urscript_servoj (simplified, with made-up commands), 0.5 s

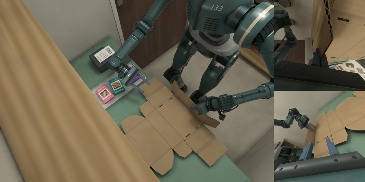R joints 34 13 -26 71 93 -88 124, 470 -11 116, -23 90 -37, 91 7 -40, 45. L joints -17 42 -2 123 62 -72 -75, 335 223 39, 25 -50 -83, 95 -2 30, 2. Torso joints 440. Base. Camera 732 393 1060, -20 -40 -90, -77 63 -10
right: servoj([0.5905, 0.2321, -0.4624, 1.2349, 1.6248, -1.5348, 2.1662])
right: rq_move(150)
left: servoj([-0.2891, 0.7269, -0.0416, 2.1522, 1.0735, -1.2531, -1.3033])
left: rq_move(250)
set_torso([0.440])
set_base([0.000, 0.000, 0.0000])

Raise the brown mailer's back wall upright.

right: servoj([0.5852, 0.1668, -0.3845, 0.9995, 1.7525, -1.5257, 2.4346])
left: servoj([-0.5606, 0.6306, 0.0242, 2.1548, 0.9941, -0.8468, -1.6285])
left: rq_move(255)
set_torso([0.439])
set_base([0.000, 0.000, 0.0002])
